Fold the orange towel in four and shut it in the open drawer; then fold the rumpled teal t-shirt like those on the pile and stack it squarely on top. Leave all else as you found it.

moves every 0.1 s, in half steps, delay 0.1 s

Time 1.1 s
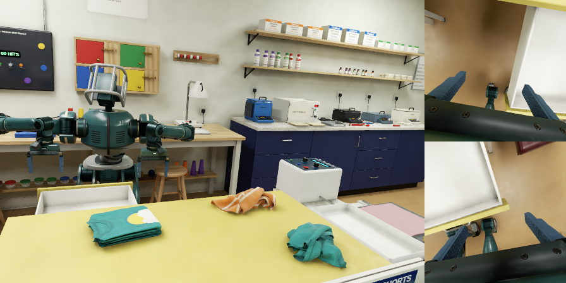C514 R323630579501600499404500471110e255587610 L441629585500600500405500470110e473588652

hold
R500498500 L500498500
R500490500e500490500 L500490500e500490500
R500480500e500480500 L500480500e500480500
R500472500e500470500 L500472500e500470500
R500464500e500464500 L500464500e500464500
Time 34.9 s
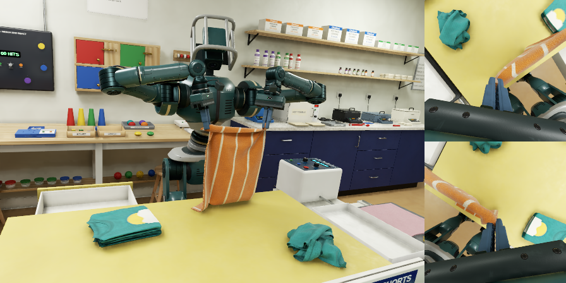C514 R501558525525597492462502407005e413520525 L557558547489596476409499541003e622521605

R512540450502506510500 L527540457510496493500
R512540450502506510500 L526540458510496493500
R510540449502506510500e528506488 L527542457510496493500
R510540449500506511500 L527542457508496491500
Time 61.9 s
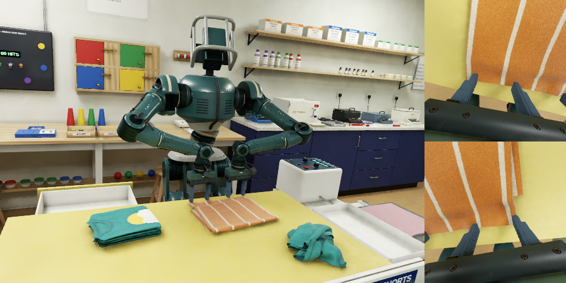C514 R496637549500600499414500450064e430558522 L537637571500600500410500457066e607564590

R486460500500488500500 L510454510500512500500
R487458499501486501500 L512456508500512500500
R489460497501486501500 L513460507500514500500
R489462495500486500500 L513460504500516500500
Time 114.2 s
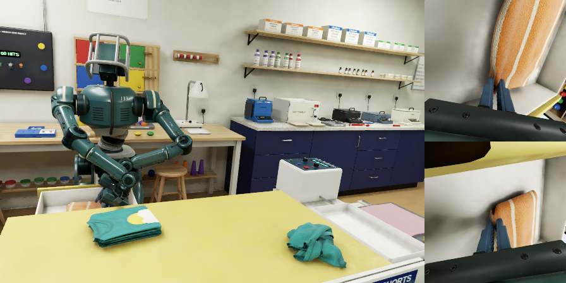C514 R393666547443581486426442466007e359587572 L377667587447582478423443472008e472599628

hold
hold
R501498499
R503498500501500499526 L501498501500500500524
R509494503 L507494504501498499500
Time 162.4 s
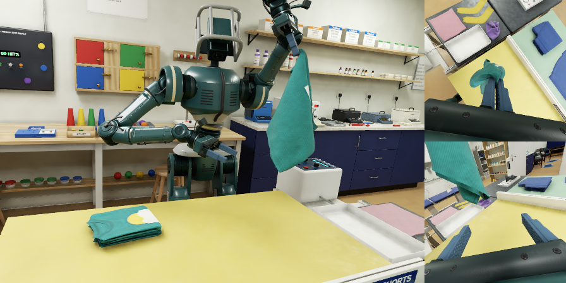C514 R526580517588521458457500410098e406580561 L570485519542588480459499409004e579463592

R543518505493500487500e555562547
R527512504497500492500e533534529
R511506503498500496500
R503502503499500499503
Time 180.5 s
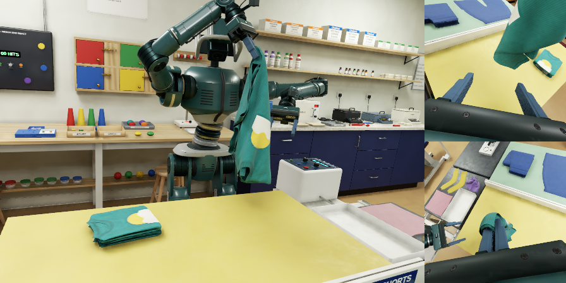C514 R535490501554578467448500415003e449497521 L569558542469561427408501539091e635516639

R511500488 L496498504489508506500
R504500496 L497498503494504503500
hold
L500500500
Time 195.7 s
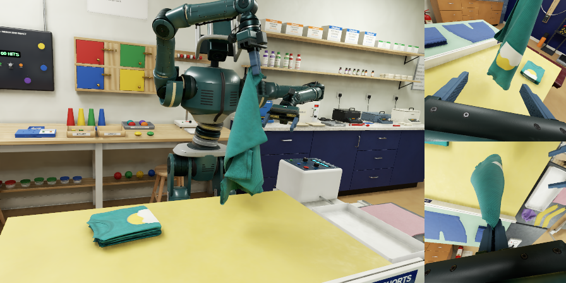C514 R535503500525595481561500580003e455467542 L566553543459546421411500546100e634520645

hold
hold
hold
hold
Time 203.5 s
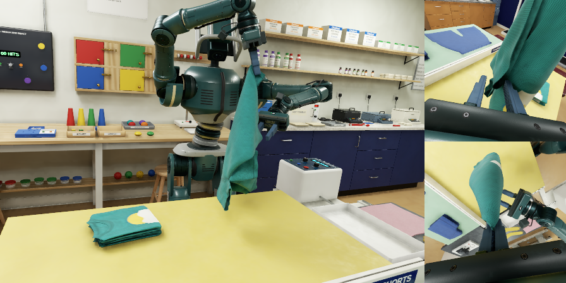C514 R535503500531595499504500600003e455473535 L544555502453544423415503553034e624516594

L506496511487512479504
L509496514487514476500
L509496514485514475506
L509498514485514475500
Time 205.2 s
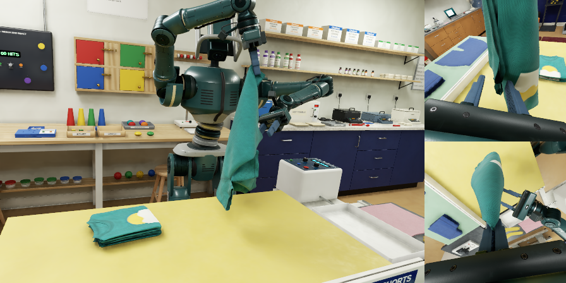C514 R535503500531595499504500600003e455473535 L546555505453543423432538563040e625511597

L488510483
L488508483
L490506485
L493506490
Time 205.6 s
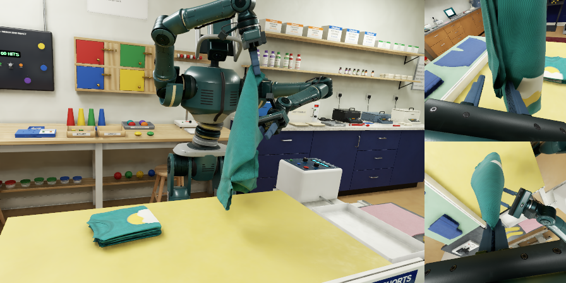C514 R535503500531595499504500600003e455473535 L543557502453544423432538563040e623513593

L496504493
hold
hold
hold
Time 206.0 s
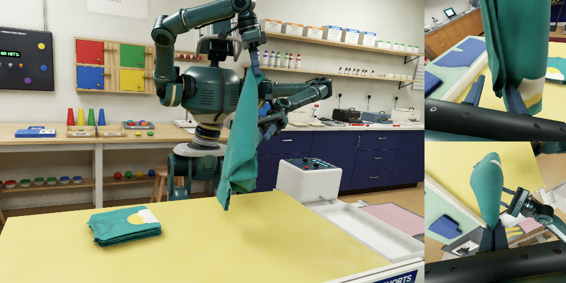C514 R535503500531595499504500600003e455473535 L543557501453544423432538563040e622514592

hold
hold
hold
hold
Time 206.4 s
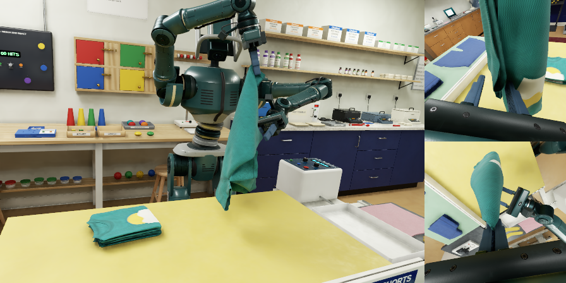C514 R535503500531595499504500600003e455473535 L543557501453544423432538563040e622514592

hold
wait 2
L500500500500500500460
hold
hold
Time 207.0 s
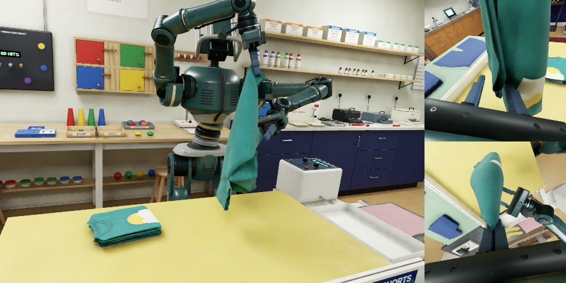C514 R535503500531595499504500600003e455473535 L543557501453544423432538563030e622514592

hold
hold
hold
hold
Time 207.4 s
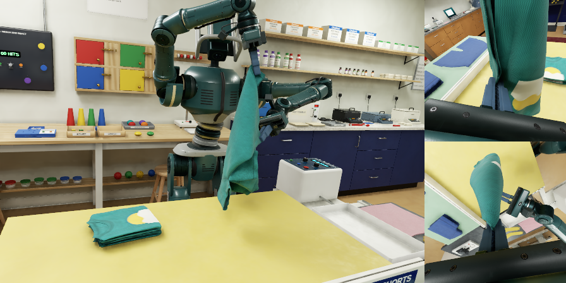C514 R535503500531595499504500600003e455473535 L543557501453544423432538563003e622514592

hold
hold
hold
hold
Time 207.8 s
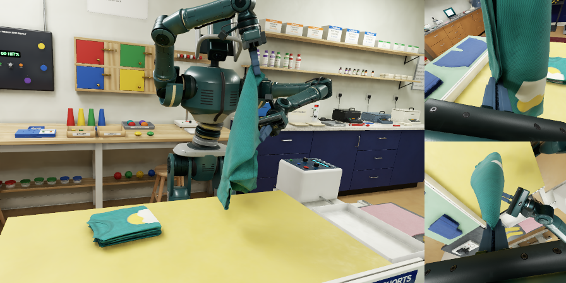C514 R535503500531595499504500600003e455473535 L543557501453544423432538563003e622514592

hold
hold
hold
hold
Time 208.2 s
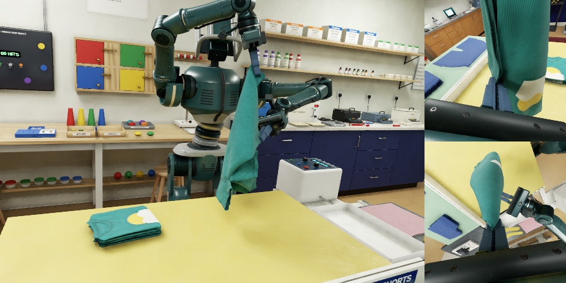C514 R535503500531595499504500600003e455473535 L543557501453544423432538563003e622514592

hold
hold
hold
hold
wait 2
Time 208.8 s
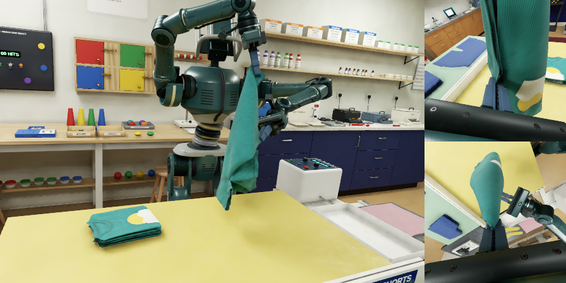C514 R535503500531595499504500600003e455473535 L543557501453544423432538563003e622514592

hold
hold
hold
R500500500499496501500 L501498501503500500500
R499500501499490501500 L506496503503498500500
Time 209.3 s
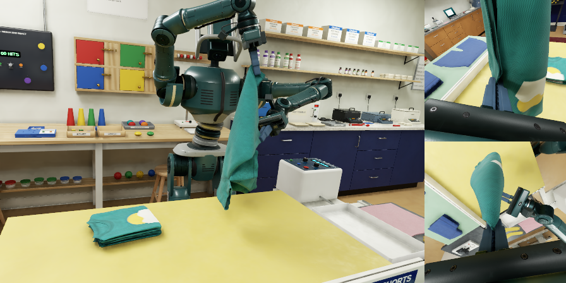C514 R535503500531595499503500600003e455473535 L543557501453544423432538563003e622513592

R499500501499482504500 L513490507504496501500
R497498500499474507500 L517488511506496503500
R499500501499470507500 L517486511507496504500
R497500503496470507500 L517484511509494503500
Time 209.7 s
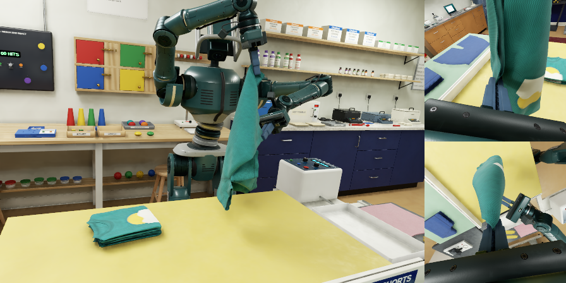C514 R535502500527596502488501599003e459475534 L546555502455546424430535563003e623508595

R494500500496468507500 L519484512509494503500
R493500502496468507500 L517484514509494503500
R496500502497470506500 L516484512509496503500
R496498502499470507500 L516484512509496503500e493458519
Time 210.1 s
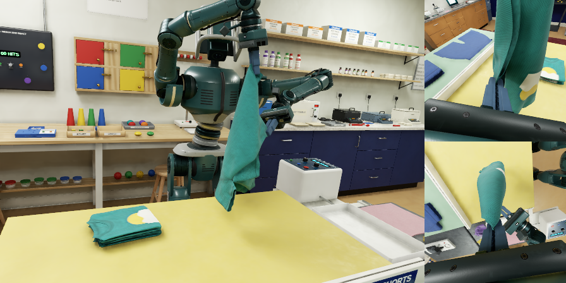C514 R534503501521598505465503594003e462476534 L549552505457550425427529561003e623501599

R493500502497468509500 L516484512509496503500e493460519
R494500503496468507500 L516484512509494503500e493462519
R494500500496470507500 L514482511509494503500
R494500500497470509500 L513482512509496503500
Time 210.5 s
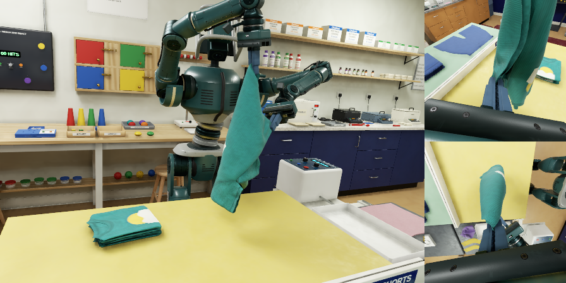C514 R533503501515599507444502583003e466477534 L553548508459553426424524560003e622493603

R494500500497468509500 L513480512509494503500
R493500502496468507500 L513480512507494504500e498480520
R493500502494470506500 L514482511509494503500e502490518
R493500502493470504500 L514482511509494503500
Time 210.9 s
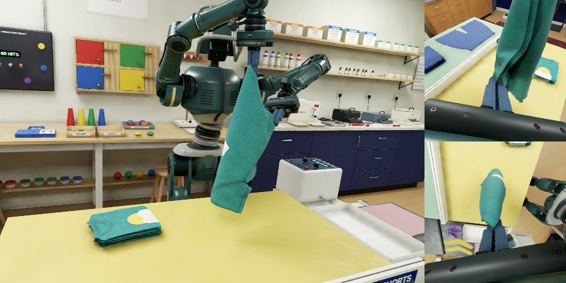C514 R531503501507600507426501567003e469477534 L556544510460557428421519558003e621487607

R493500502492470503500 L512480511510494501500
R493500502490470502500 L510480513510494501500e506500517
R492500503489470503500 L510478513510494501500e513512515
R492502503489470503500 L513480512510492501500e516518512
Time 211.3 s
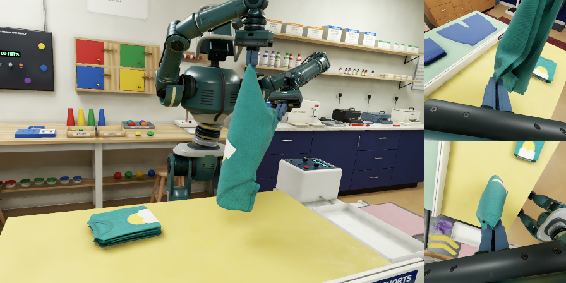C514 R530503502504600501413503549003e466476534 L558539513463561430418514556003e622488611

R492502503490470502500 L514478514510492501500e513516512
R490502504490470502500 L513478512510492501500e507506513
R490502507489470503500 L510478513508492500500
R489502509489470503500e475488503 L510476513508494500500
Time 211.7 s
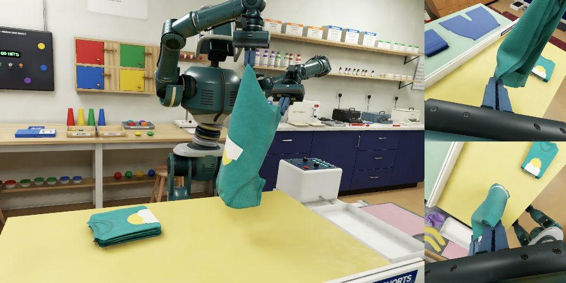C514 R528503502502600493404504528003e461475534 L561535516466566433415509552003e624489613

R489502509490470502500e472490503 L510476513510494501500
R490504507490470502500 L510478513510492501500
R489504506489470503500 L510478513510492501500
R489502506489470503500 L509476511510492501500
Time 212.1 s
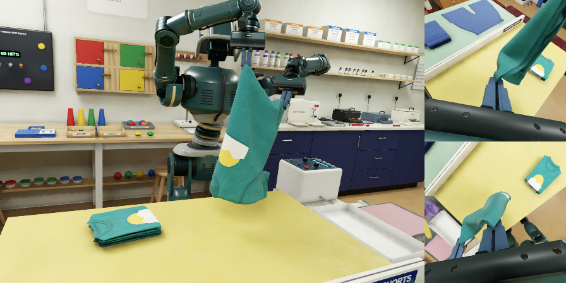C514 R526504504503599485400504505003e455474535 L563530519469571436412505548003e623487616

R490502507490470502500 L507478513508492500500
R490504507490470502500 L507478513508492500500
R490504507490470502500 L506478511510492501500
R492502506489472500500 L503480511510494501500
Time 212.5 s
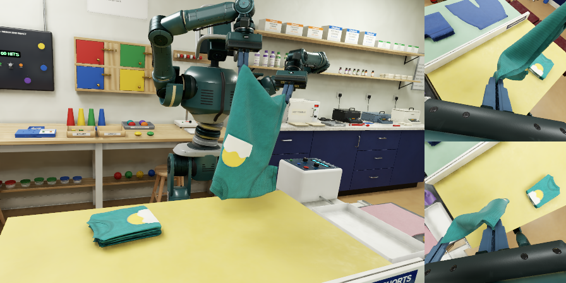C514 R523505506505597478402501482003e450474534 L565525521473575440410502543003e622485617

R493502504489472497500 L503480511507496498500
R493502504490470493500 L504480510504496498500
R494504506491470492500 L502480510
R494504506491470492500e462508499 L503480508503498500500
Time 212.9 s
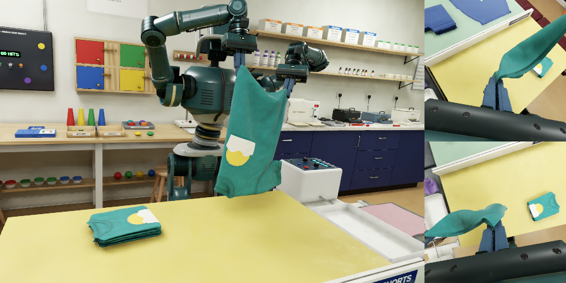C514 R522505507514595472408502461003e442476533 L566520524475578442408500540003e621483618

R494504506490470493500 L503480508504498498500
R494502506491470492500 L502482510
R494502506491472492500 L502482510501498499500
R494504506490472490500 L503480508503498500500e493488507
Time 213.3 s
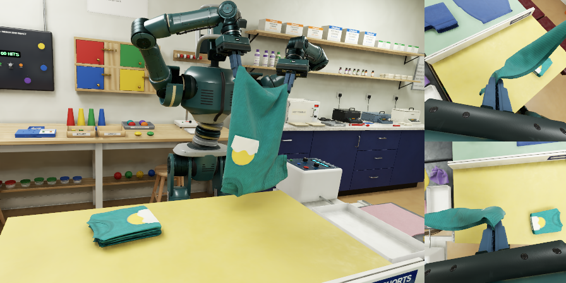C514 R520506508526592470419504441003e434479533 L566516526476579444408500539003e621482619

R495504509490470490500 L503480508504498498500
R493502507490470493500 L502482510504498498500
R494502506490470493500 L500482508
R496504507491470492500 L502484507501498499500
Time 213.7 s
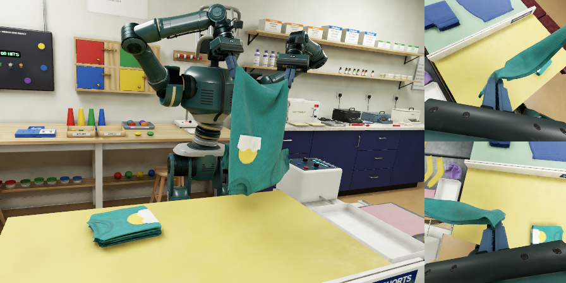C514 R519507509538587470434502425003e426484532 L567512528477581445407500538003e619480620

R495504509491472492500 L500484508503496497500
R494504506491474492500 L499484507
R496502504494480494500 L499486504503498500500
R497502503497488497500 L500492503
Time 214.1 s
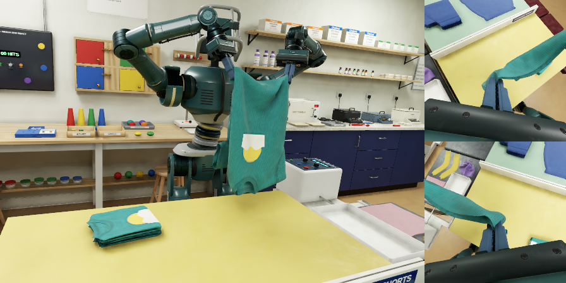C514 R518508511549583473451501413003e420489531 L567508529479582446407500536003e618478620

R500500503499494499500
hold
R500500500
hold
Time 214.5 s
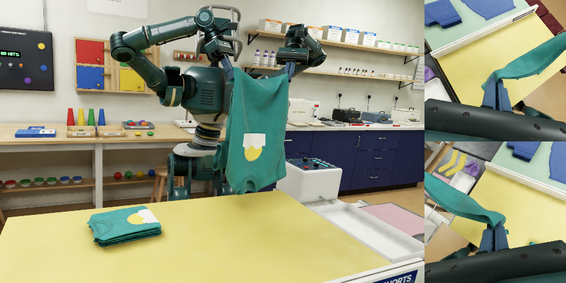C514 R518508511551582474455500411003e420490531 L567507529480582447407500536003e618478620

hold
hold
hold
hold
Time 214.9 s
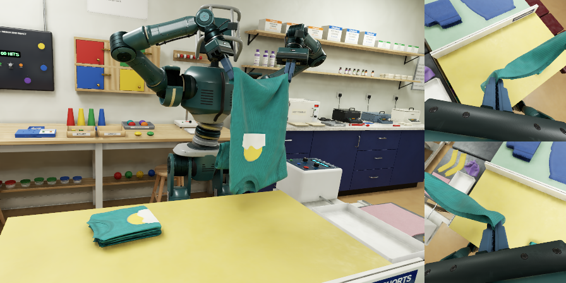C514 R518508511551582474454500411003e420490531 L567508529480582447407500536003e618478620

hold
hold
hold
hold
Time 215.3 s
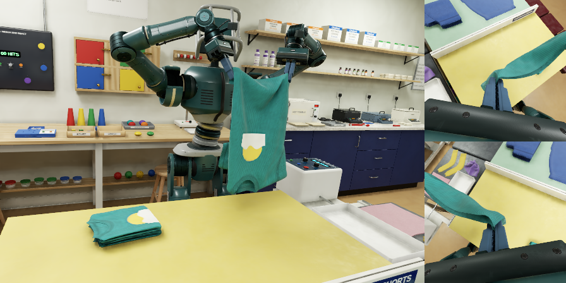C514 R518508511551582474454500411003e420490531 L567508529480582447407500536003e618478620

hold
hold
hold
hold
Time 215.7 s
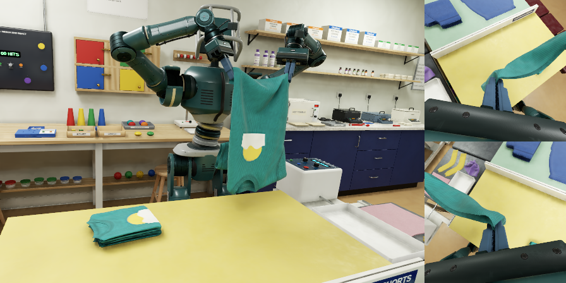C514 R518508511551582474454500411003e420490531 L567508529480582447407500536003e618478620

hold
hold
hold
hold
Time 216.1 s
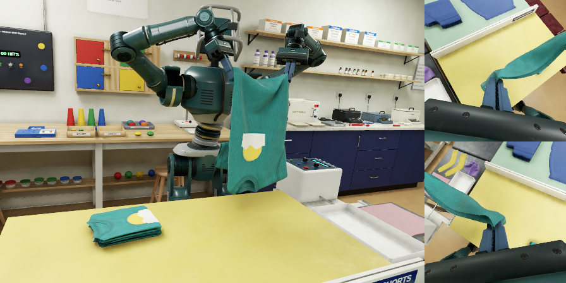C514 R518508511551582474454500411003e420490531 L567508529480582447407500536003e618478620

hold
hold
hold
hold
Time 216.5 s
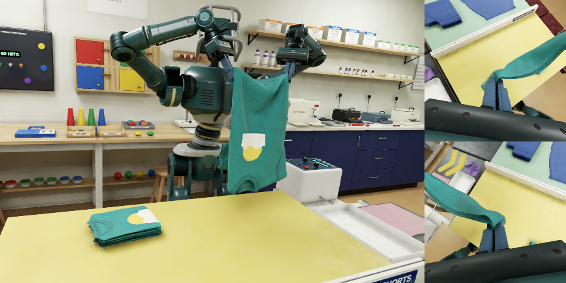C514 R518508511551582474454500411003e420490531 L567508529480582447407500536003e618478620

hold
hold
hold
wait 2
R499500499 L501500501
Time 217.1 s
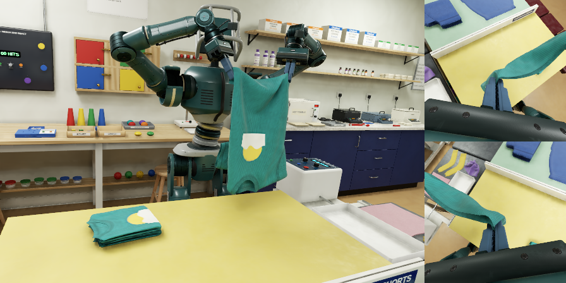C514 R518508511551582474454500411003e420490531 L567508529480582447407500536003e618478620

R496500499 L504500501
R493500499 L507500504501500499500
R491500497500498503500 L510500504504500498500
R490500496502498504500 L510500504
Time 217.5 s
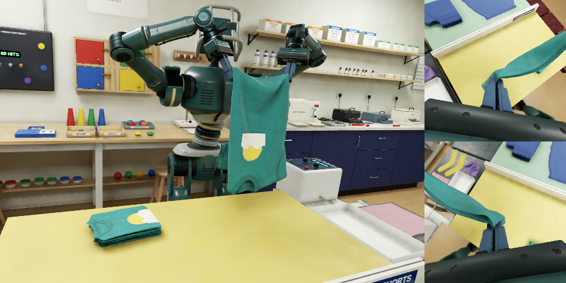C514 R516508510550583474455500411003e419490531 L568508530480583448407500536003e619478621

R490500496502498504500 L511500503503500500500
R490500496502500504500 L511500505504500498500
R489500495e494496506 L511500505e506510497
R489500495503498503500 L510500504501500499500e508514494
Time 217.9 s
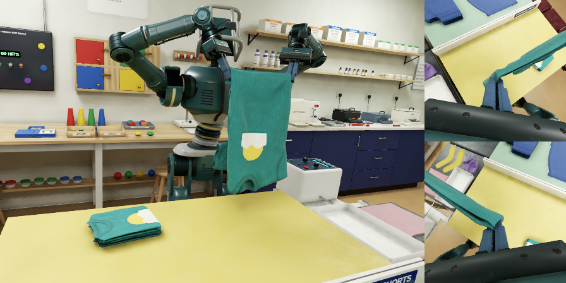C514 R514508509548584475455500411003e418490532 L571508531481584450407500536003e619479621

R489498497503498503500 L511500503504500498500
R489500497502500504500 L511500503
R489500495 L510500504504500498500
R490498496500498503500 L511500505
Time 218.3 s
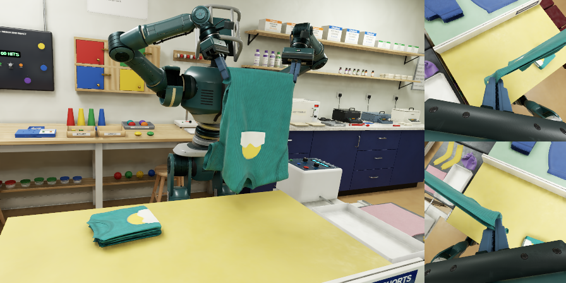C514 R512508509546586477456500410003e418490532 L573508532481586452407500537003e620481620

R490500496502498504500 L511500505504498498500
R500500500500500500500 L500500500500500500500
hold
R503500503500500500500 L497500500500500500500
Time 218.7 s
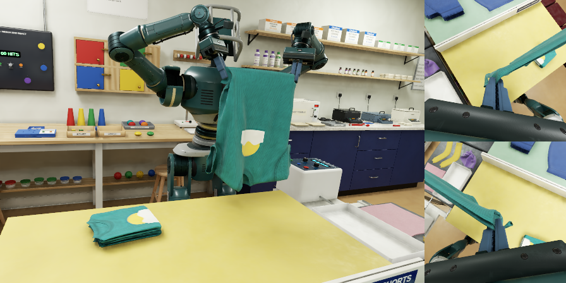C514 R511508508546586477456500410003e418490532 L573508532481586453407500537003e620481620

hold
L500500500
hold
hold
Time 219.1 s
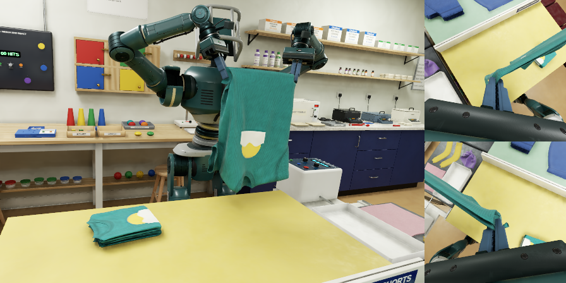C514 R512508509545586478456500410003e418490532 L573508532481586453407500537003e620481620

hold
hold
hold
hold
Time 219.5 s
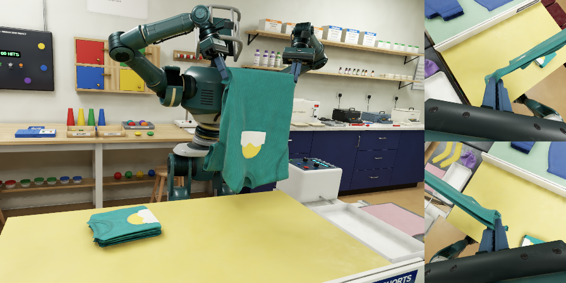C514 R512508509545586477456500410003e418490532 L573508532481586453407500537003e620481620

hold
hold
hold
hold
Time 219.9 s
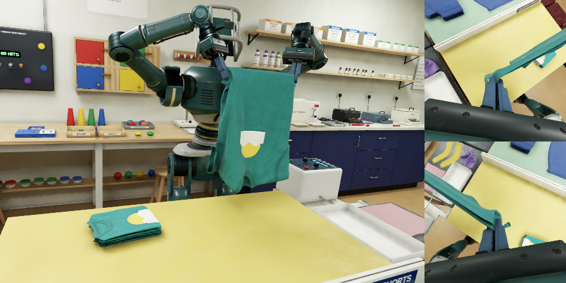C514 R512508509545586477456500410003e418490532 L573508532481586453407500537003e620481620

hold
hold
hold
hold
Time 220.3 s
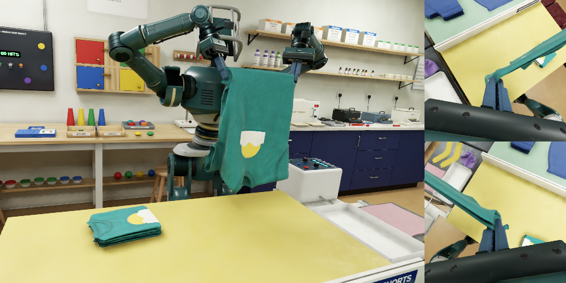C514 R512508509545586477456500410003e418490532 L573508532481586453407500537003e620481620

hold
hold
hold
hold
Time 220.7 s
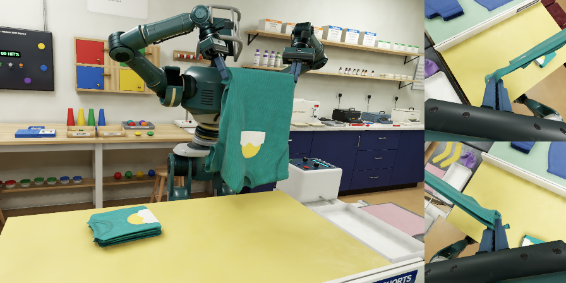C514 R512508509545586477456500410003e418490532 L573508532481586453407500537003e620481620

hold
hold
hold
hold
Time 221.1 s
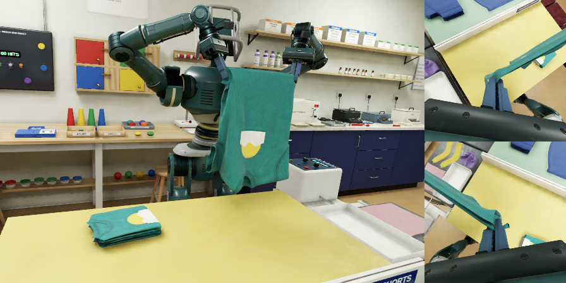C514 R512508509545586477456500410003e418490532 L573508532481586453407500537003e620481620

hold
hold
hold
hold
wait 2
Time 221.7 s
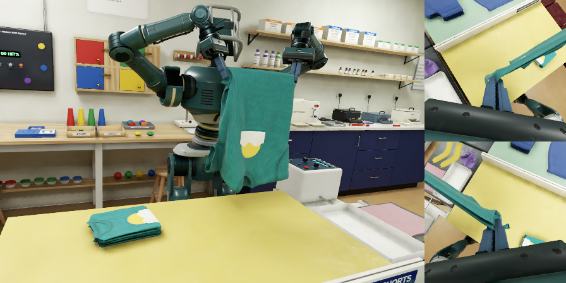C514 R512508509545586477456500410003e418490532 L573508532481586453407500537003e620481620

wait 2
R497500500 L501500501500498500500
R497508500e500510500 L501508501e499508501
R499524501e500524500 L500524500e499524499
R500540500e500538500 L500540500e500538500
R501550499e499546499 L500550500e501544499
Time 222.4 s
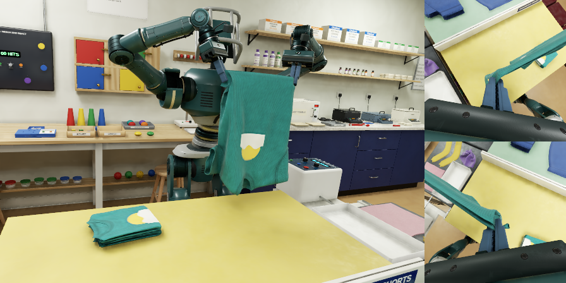C514 R511513509545586477456500410003e418495532 L573513532482586453407500536003e620485620

R500552500e499546499 L500552500e503546500
R500544500e500542500 L500544500e500542500
R499540499e500542500 L501540501e500542500
R500540500e500542500 L501538501e500540500
